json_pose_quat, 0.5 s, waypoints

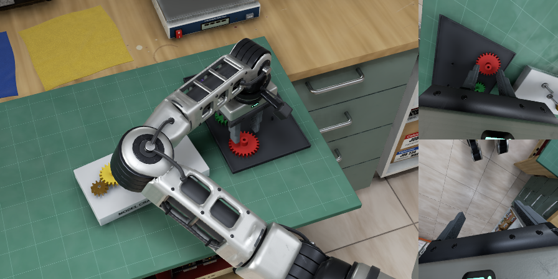R 398 -65 279, 0 0 -100, 0 100 0, 110. L 340 457 55, 1 0 -100, -90 43 -1, 39. Base. Camera -393 126 1088, 52 30 -80, 49 -87 0
{"right": {"position": [0.398, -0.065, 0.279], "rotation": [0.000, 0.000, -1.000, 0.000], "gripper": 0.110}, "left": {"position": [0.340, 0.457, 0.055], "rotation": [0.003, -0.534, 0.846, -0.001], "gripper": 0.039}, "base": [0.000, 0.000, 0.000]}

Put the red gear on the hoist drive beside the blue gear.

{"left": {"position": [0.340, 0.458, 0.029], "rotation": [0.003, -0.530, 0.848, -0.001], "gripper": 0.031}}
